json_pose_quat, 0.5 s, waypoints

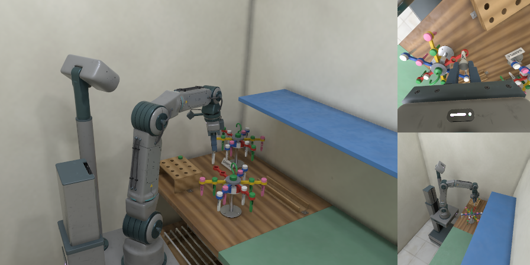R 439 181 253, 10 -4 -99, 42 91 0, 21. Base. Camera -286 -1035 934, 43 81 -40, 89 -46 3
{"arm": {"position": [0.439, 0.181, 0.253], "rotation": [0.052, 0.213, 0.976, -0.009], "gripper": 0.021}, "base": [0.000, 0.000, 0.000]}

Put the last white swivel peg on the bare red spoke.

{"arm": {"position": [0.457, 0.129, 0.244], "rotation": [0.053, 0.213, 0.975, -0.012], "gripper": 0.000}}
